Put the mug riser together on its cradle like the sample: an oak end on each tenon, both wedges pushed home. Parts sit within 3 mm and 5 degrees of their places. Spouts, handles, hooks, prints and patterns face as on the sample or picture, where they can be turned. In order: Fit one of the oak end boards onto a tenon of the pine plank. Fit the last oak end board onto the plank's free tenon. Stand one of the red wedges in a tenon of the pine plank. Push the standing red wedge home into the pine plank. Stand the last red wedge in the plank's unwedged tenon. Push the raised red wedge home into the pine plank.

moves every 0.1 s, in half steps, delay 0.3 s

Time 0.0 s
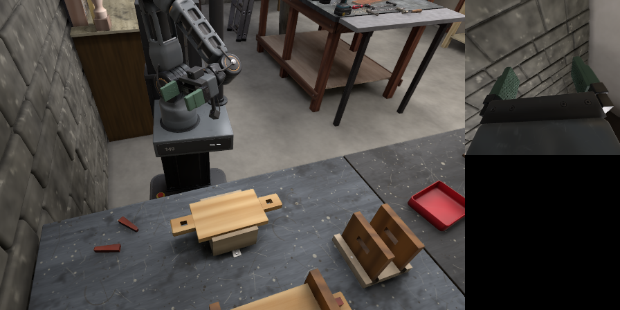C543 R464603409434507426572482434094e440553489

hold
B503500505
B511500517
B521501534
B531501550
R502500499 B538502561
B543503568
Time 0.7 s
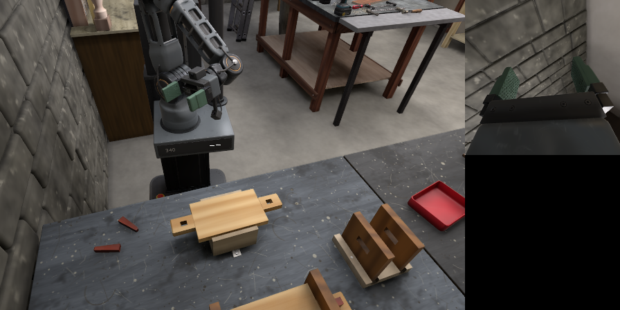C543 R467603407436507424574481436094e441553487

B545503572
R503500501 B544503568
B540502561
R500500500 B533502552
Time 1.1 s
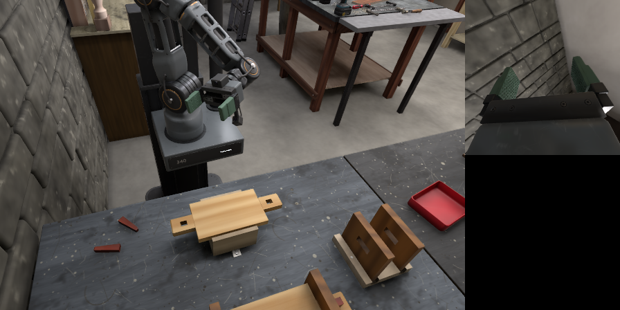C543 R488603396451507413585481451094e446553471

B525501538
B515501522
hold
R496500500
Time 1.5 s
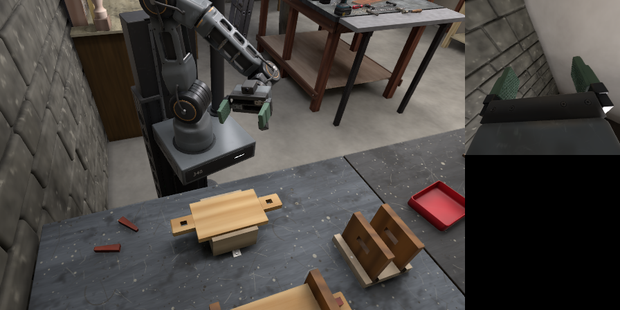C543 R509603389467507406592482466094e456553455

hold
R500500500
hold
hold
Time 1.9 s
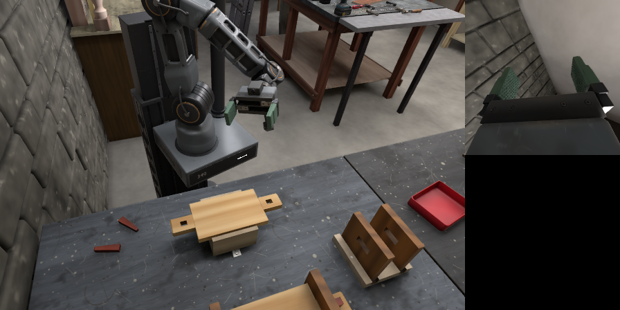C543 R511603388469507405593481468094e458553451

hold
R505502497500502496460
R513506494501506490460
R523510492501510483460
R533514489501514476500
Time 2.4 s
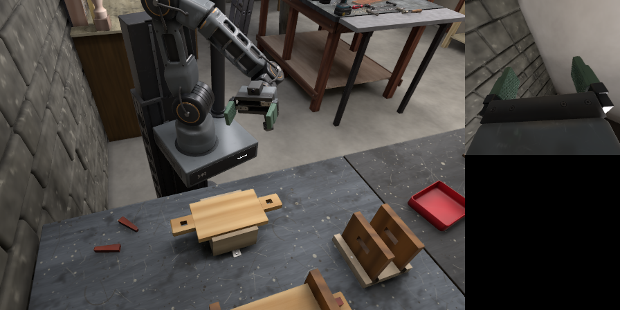C543 R511603388469507405593482468094e458553451

R547518485502520466460
R558522480505524459500
R564526478504526455500
R566528477505528452500
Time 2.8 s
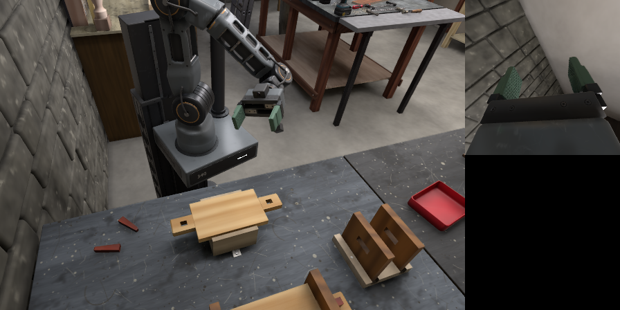C543 R516605386463512408588471462080e466552450

R568528476504528450500
R569528478504528450500
R567526479502528451500
R569528478502528451500
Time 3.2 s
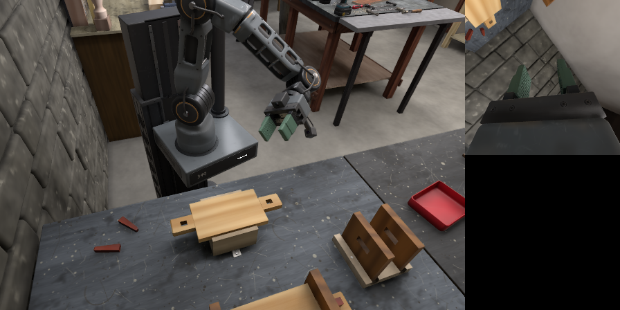C543 R529610381452528417565447445049e483553445

R569528478505526452500
R570528477505526452500
R570526477504528450500
R570528477504528450500
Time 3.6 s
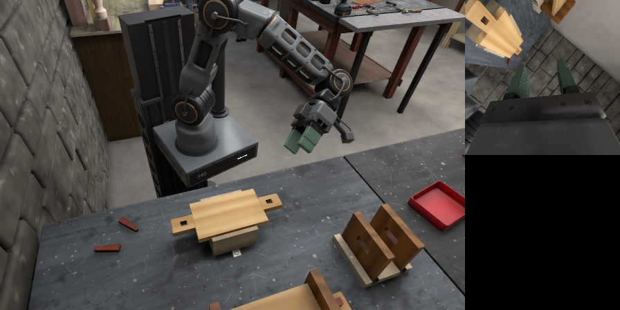C543 R543616376449547428529430434049e497556439

R572526478504528450500
R573526477502528451500
R573526477502528451500
R573526477504526450500
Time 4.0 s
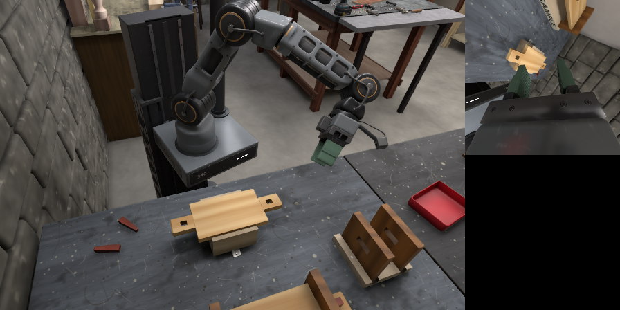C543 R558622371456566439489429431049e506561434

R573526477504526450500
R575526476504528450500
R575524476502528451500
R574524475503528453500
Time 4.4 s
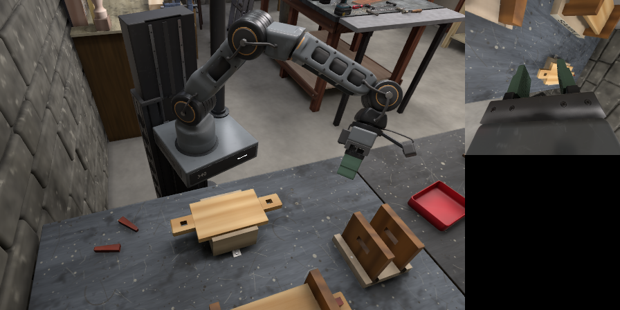C543 R574627366471581448450441436049e514567428

R572522476503526453500
R572522476503526453500
R564518481502522458500
R553518483501520464500
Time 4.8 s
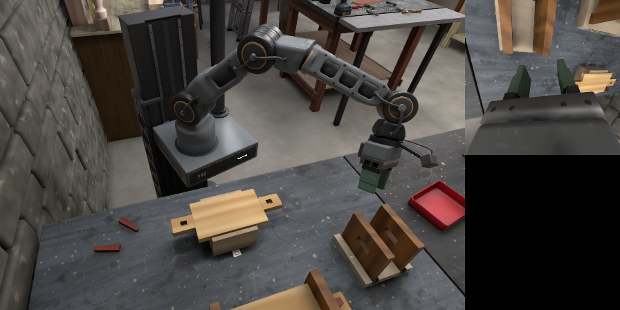C543 R589633360491588454421465449049e520574423

R540520482502514473500
R529524482501508483500
R516524485499504491500
R508520490
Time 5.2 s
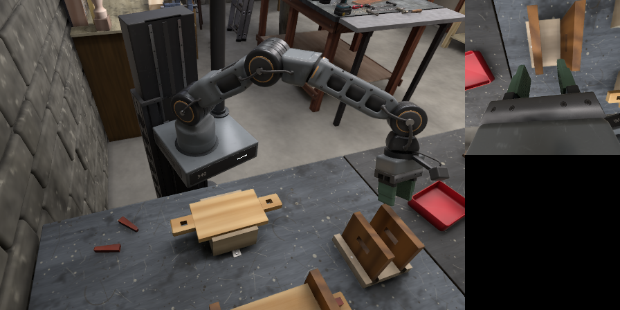C543 R603637356510589455407492464049e525580420

R501510494
hold
hold
hold
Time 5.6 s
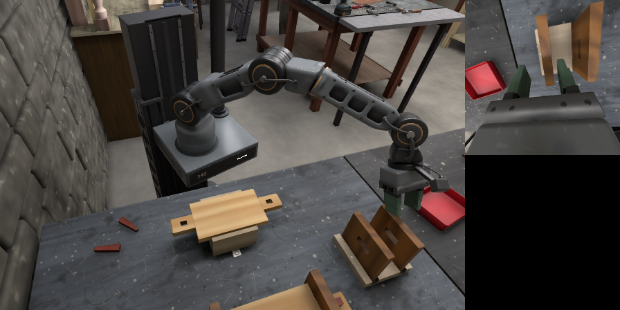C543 R607642352515588455405500468049e527584417

hold
R497506495
R495512489
R496526479502502499500
R498536475
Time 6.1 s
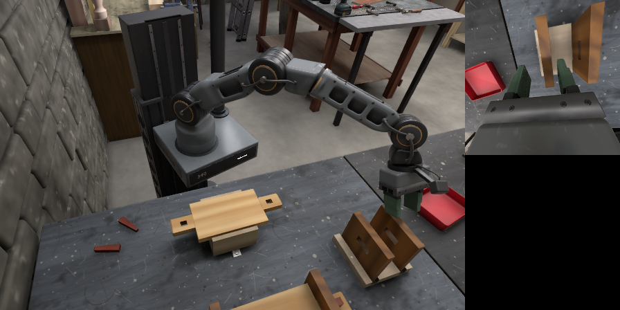C543 R607642352516588455405500468049e527584417

R501542476
R506538480500500500460
R505528485500500500460
R504518491500500500460
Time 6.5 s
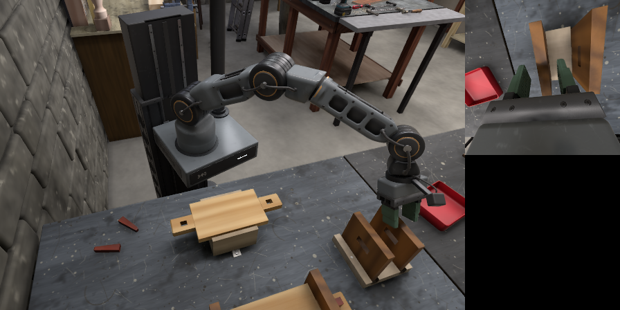C543 R606648348515588456405501469049e528587415

R500508496
R499502498500500500465
hold
R500498500500500500477
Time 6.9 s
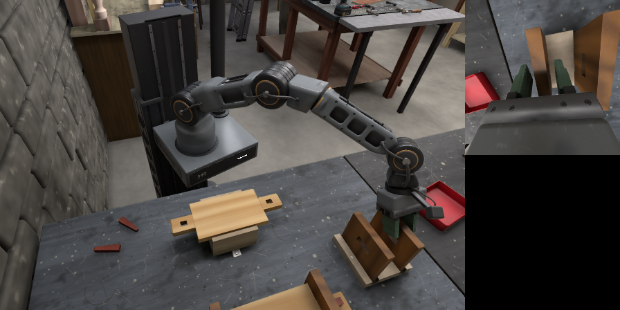C543 R607654345515588456405501469037e530591413

hold
R500500500
hold
hold
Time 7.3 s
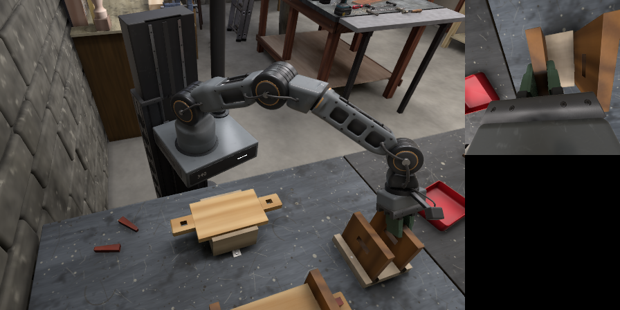C543 R607654345515588456405501469018e530592412

R500488500
R500474500
R498448501
R495424503
R482400509
R465386515
R441390526
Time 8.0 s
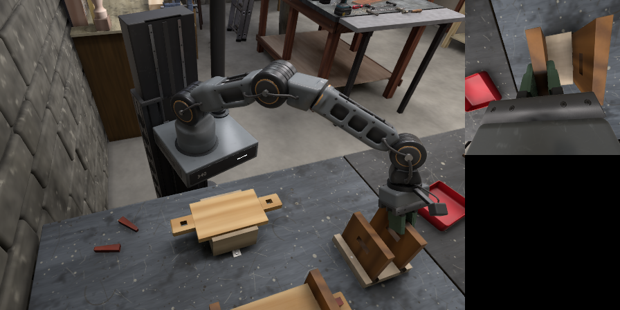C543 R607648345515588456405501469018e529590413

R421406536
R401430546
R387454553
R375480557
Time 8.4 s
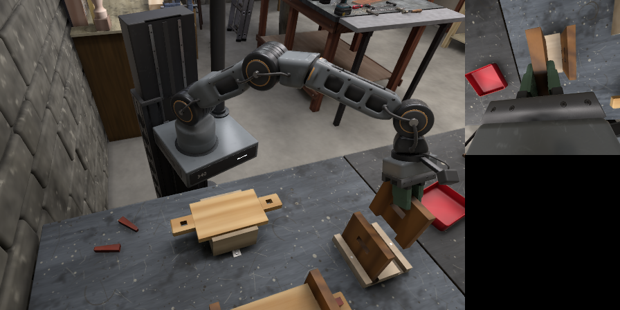C543 R600627348516588455405501469018e521578417

R374502558
R379530555
R387554550
R405582544
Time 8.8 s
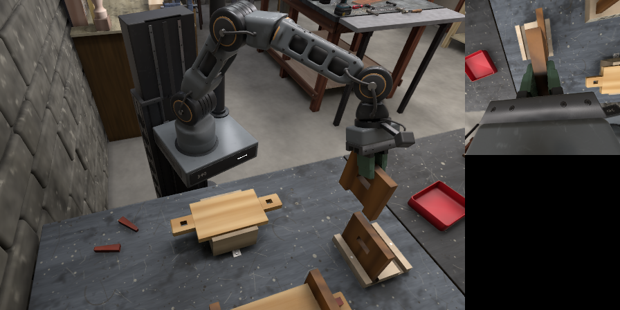C543 R577616359516588455405501469018e500560429

R421604536
R444610524
R461604517501500502500
R474584507
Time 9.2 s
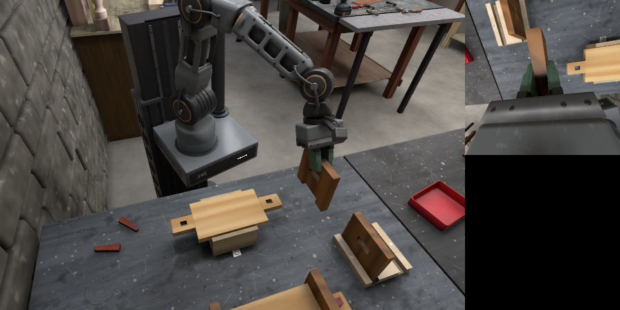C543 R554626371516588455405501469018e482553440

R478566502
R482542497
R487524499
R493510500
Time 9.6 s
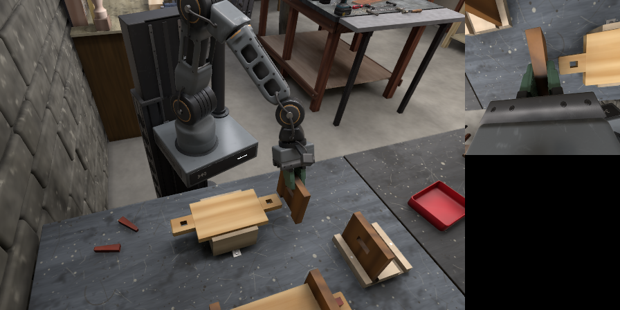C543 R545648375515588456405501468018e484553439

hold
hold
hold
hold
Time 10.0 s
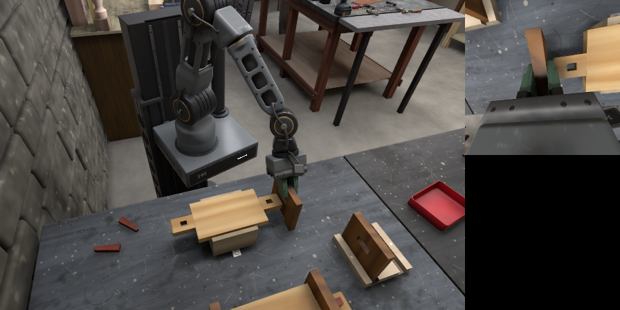C543 R542654375515589456405501468018e486554437

hold
R498502497
R494506494
R492508495
R492506498
R489502498
R484502494
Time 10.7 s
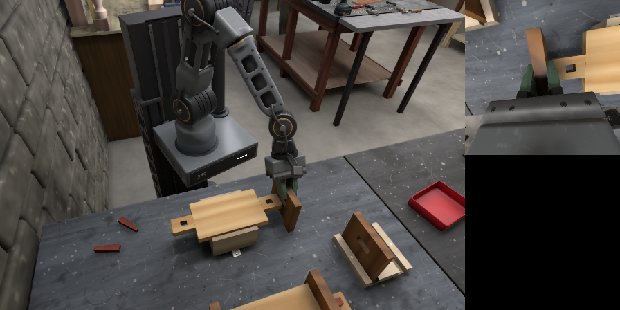C543 R542655374515589456405501468018e486554437

R482502495
R487502494
R493502493
R495502489
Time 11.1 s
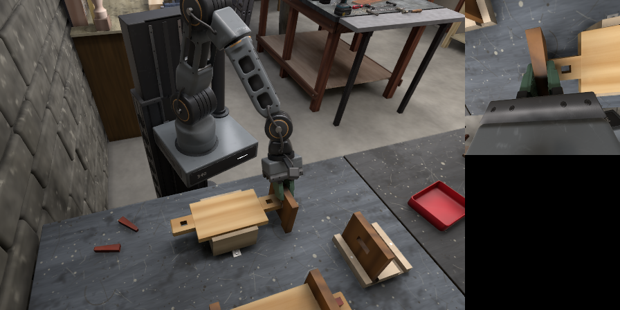C543 R539655373516588456405502468018e485554437

R499502487
R499500487
R496500486
R490500485498500501500
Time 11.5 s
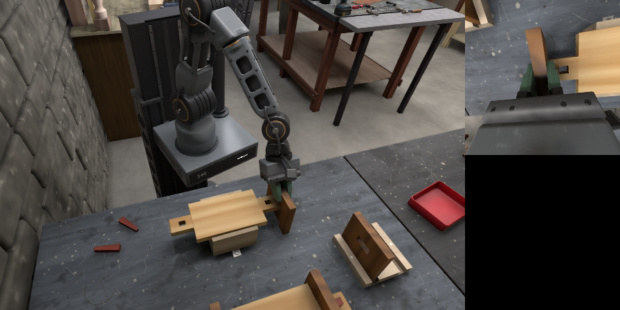C543 R538655372516589456405501468018e484554436

R490500485
hold
hold
hold
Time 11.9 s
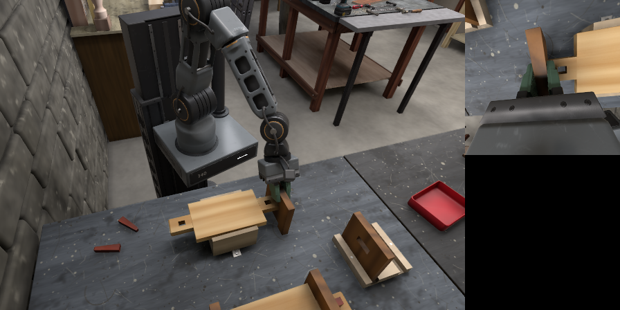C543 R537655372516589457405502469018e484554436

hold
R490500485
R480500480
R468500475498500501500
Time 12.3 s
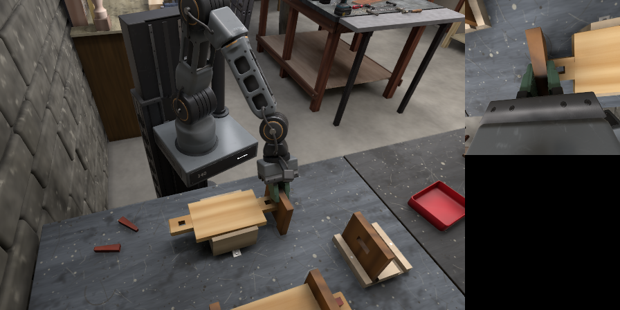C543 R536655372515589456405501469018e484554436

R461500472
R459500472
R461500472
R468500475
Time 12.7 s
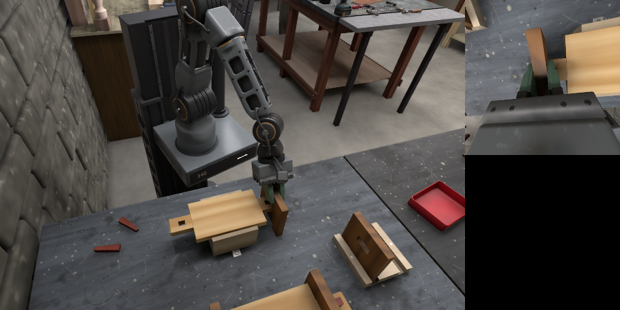C543 R532655370516589457405502469018e482553437

R477502479
R487502482
hold
R500500486
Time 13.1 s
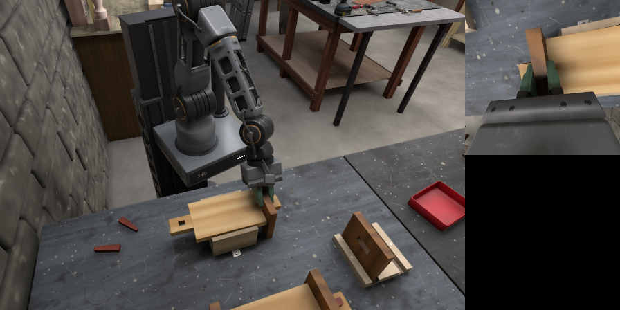C543 R525655368516589457405502470018e480553438

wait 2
R501500490
R501500494
R499500498
R500502500498500501530
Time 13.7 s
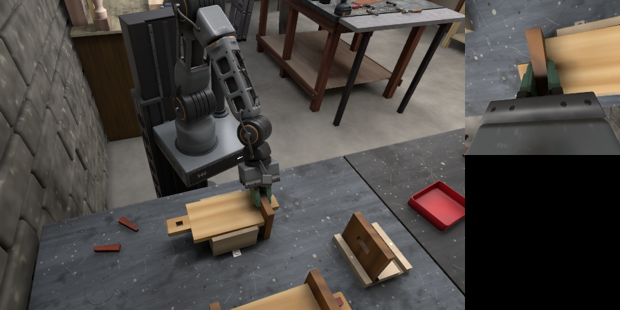C543 R524655367515589456405501470018e479553438

hold
R500500500
hold
hold
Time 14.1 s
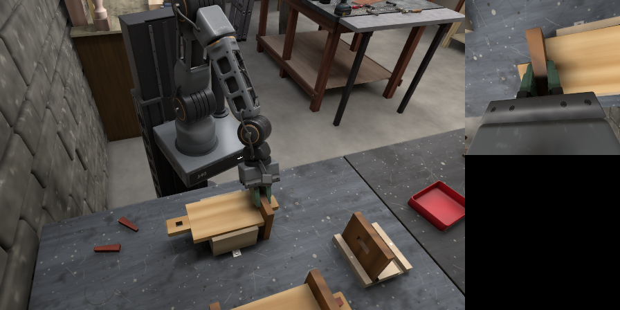C543 R524655368515588456405501470018e479553439

hold
hold
hold
hold
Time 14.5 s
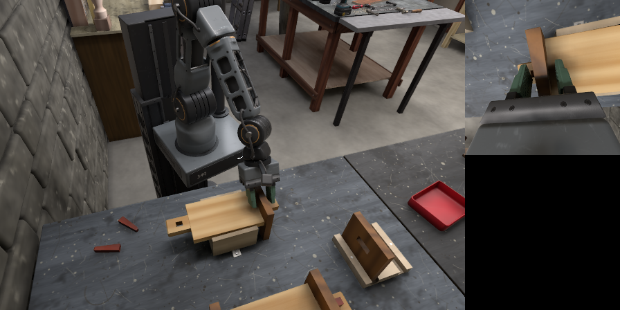C543 R524655368515588456405500470047e479553439

hold
R500490500
R500474500
R506454498
R516444492
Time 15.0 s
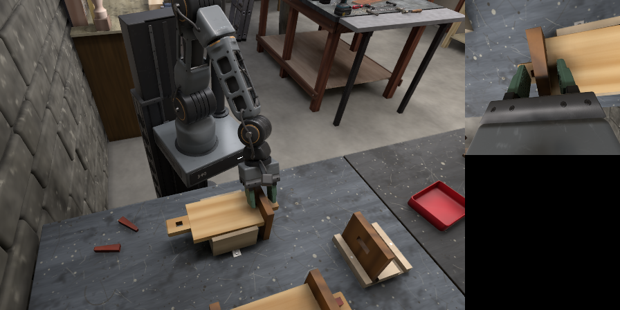C543 R524655368515588456405500470048e479553439

R536448478
R556458465
R582464450
R604466444502500499500
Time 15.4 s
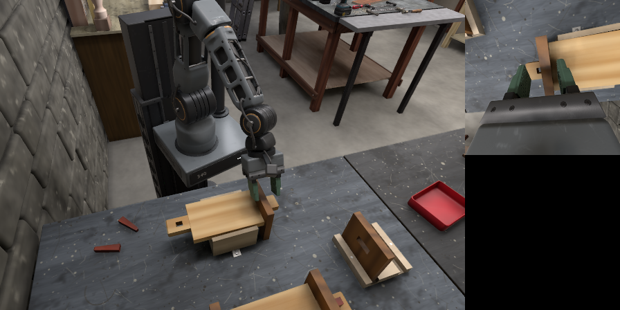C543 R526646366515588455405500470048e476552443

R621476445
R630486451500498500500
R632494462500498500500
R628498474
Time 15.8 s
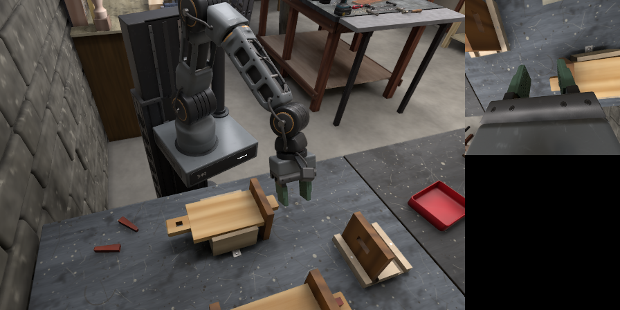C543 R544638355514589456405501470048e484554435

R612500486500500500500
R595502492
R570510491
R549518491
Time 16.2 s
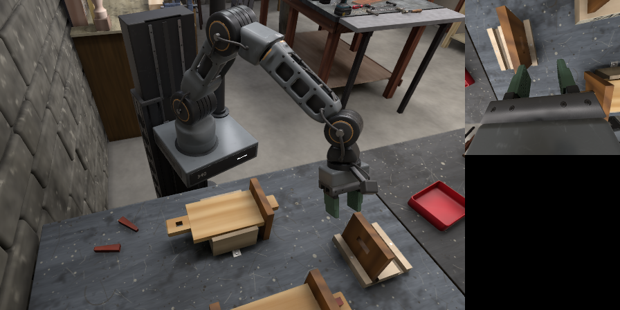C543 R571637348514589457405500469048e501562423

R526520488
R511518491
R503512493
hold
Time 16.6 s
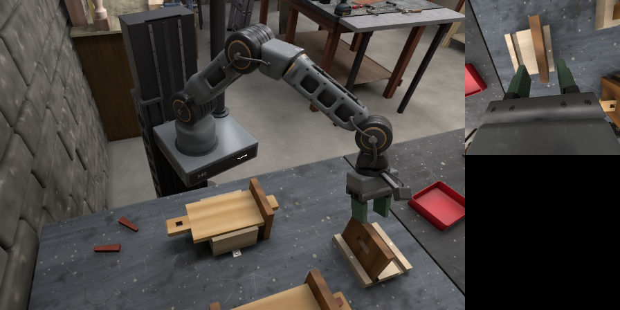C543 R584639346514589457405500469048e512571418

hold
hold
hold
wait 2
R497500499
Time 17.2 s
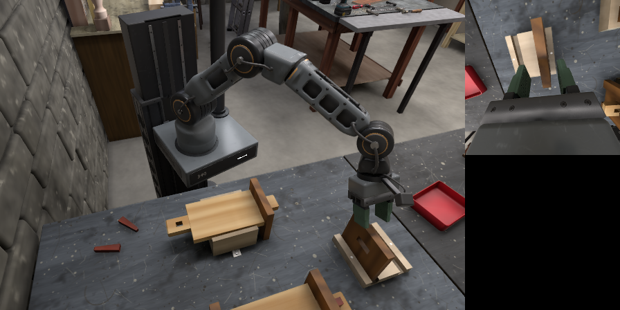C543 R585641344514589457405500469048e514573416

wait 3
R502506496
R502514492
R505530485
R506540480
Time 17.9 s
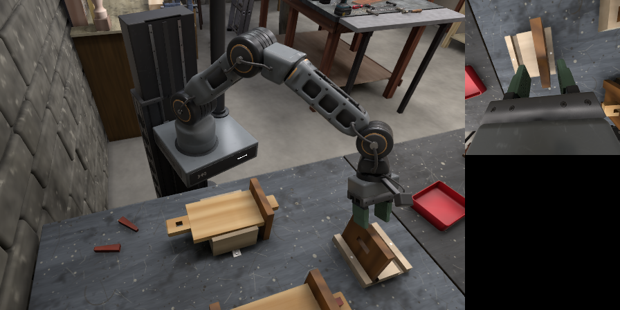C543 R585641344514589457405500469048e514572416

R506544480
R505540482502498499460
R504528488502498499460
R504518491500500500460
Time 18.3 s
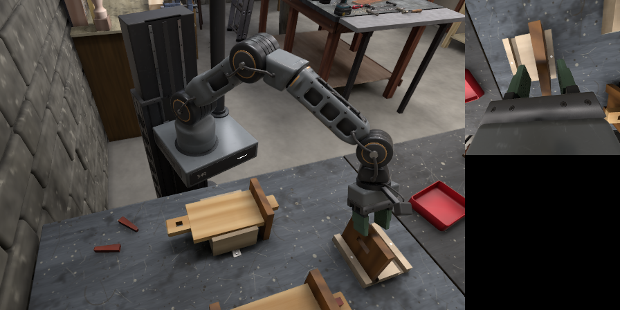C543 R586647342514589457405500469048e516576414

R501508494500500500463
R499502498500500500500
hold
R500500500500500500481
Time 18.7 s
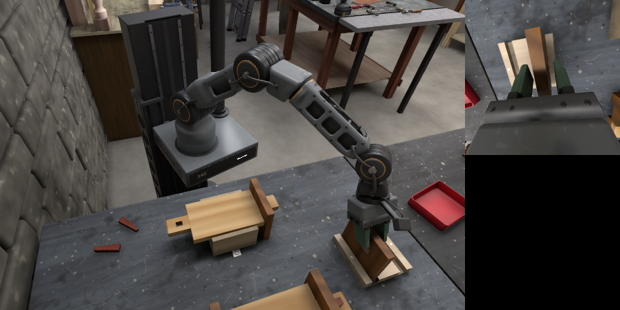C543 R587653339515589457405501469035e518579411

hold
hold
hold
R498488501
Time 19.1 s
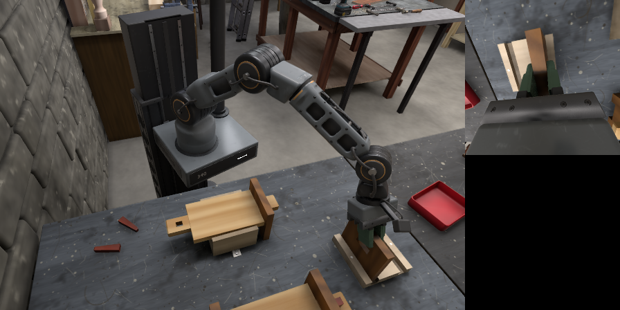C543 R587654338515589458405501469019e518580411

R498472501
R500446500
R497426499
R487414501
R471414502
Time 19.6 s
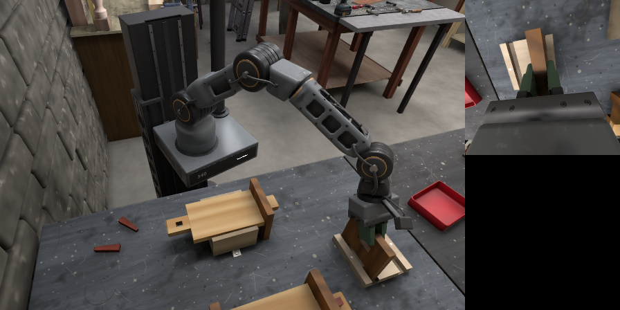C543 R587650338515589458405501469018e518579411

R444428502
R418444502
R392452502
R376456502
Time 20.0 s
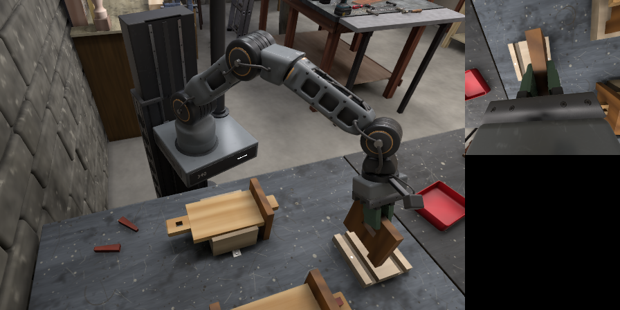C543 R582633339515589457405501469018e513573414

R367458503
R366462504
R363466504501502502500
R362468502
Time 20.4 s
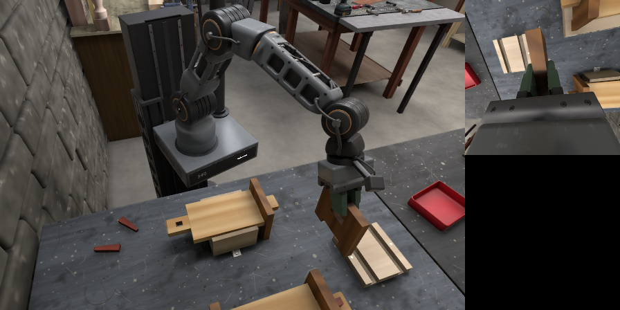C543 R559623340515589457405501469018e498562421

R362472502
R360478503
R360484503
R360488503
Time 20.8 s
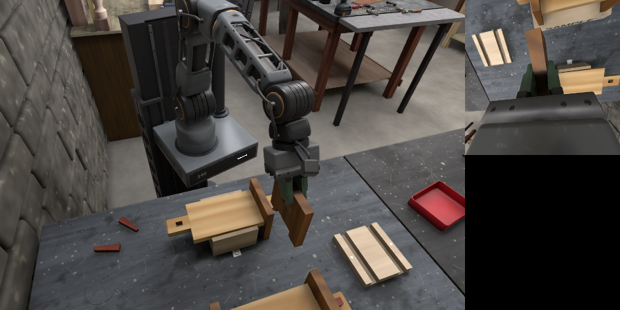C543 R530616341514589457405501469018e482554432

R360494503
R360502503
R359514501
R363530501
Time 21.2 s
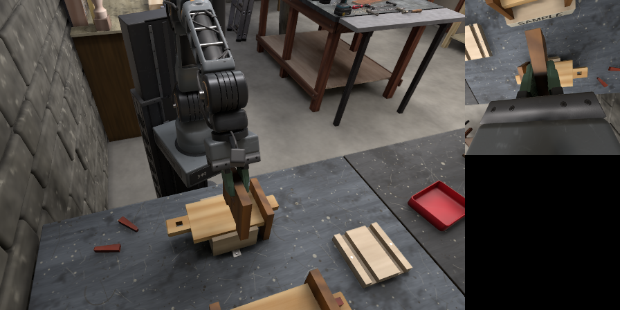C543 R501613343514589457405500469018e473552443

R371552501
R384574500
R405594499
R429608500
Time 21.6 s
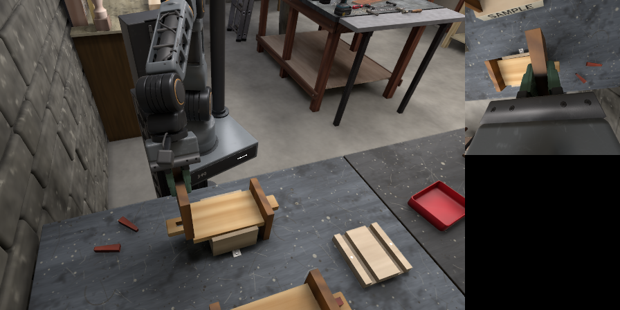C543 R472617344514589457405500470018e471552448

R459608502
R483596503
R504576507
R517558508
